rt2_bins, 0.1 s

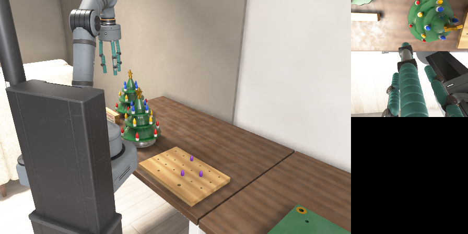R 465 202 338, 1 -2 -100, 30 -95 2, 60. Base. Camera -592 -502 664, 85 32 -41, 36 -93 1

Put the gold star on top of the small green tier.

0 128 142 125 128 128 128 136 128 128 128
